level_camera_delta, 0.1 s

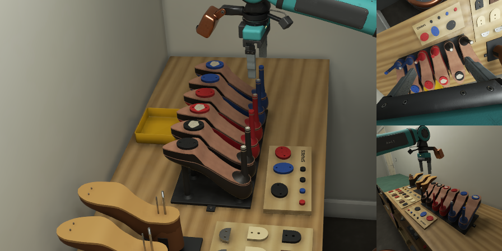R 119 801 1495, 0 100 0, -33 0 -94, 110. Base. Camera 1174, -5 55 83, 100 8 0

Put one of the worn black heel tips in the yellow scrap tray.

R498505495500499500500 B500500500
